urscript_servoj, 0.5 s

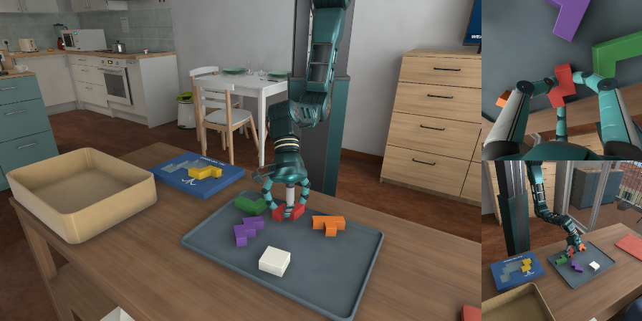R joints 24 11 96 22 -73 146, 478 -136 31, 0 0 -100, -99 -16 0, 48, tips 0 -13 153, 24 14 153, -48 28 152. Torso joints 695. Base. Camera 1151 -173 475, -90 -10 -42, -10 99 -2
servoj([0.4233, 0.1876, 1.6693, 0.3838, -1.2664, 2.5504])
rq_move(172)
set_thumb([0.000, -0.013, 0.153])
set_index([0.024, 0.014, 0.153])
set_middle([-0.048, 0.028, 0.152])
set_torso([0.695])
set_base([0.000, 0.000, 0.0000])

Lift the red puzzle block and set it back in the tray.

servoj([0.4234, 0.1948, 1.7159, 0.3786, -1.3167, 2.5716])
rq_move(195)
set_thumb([0.000, -0.010, 0.154])
set_index([0.018, 0.010, 0.152])
set_middle([-0.043, 0.025, 0.155])
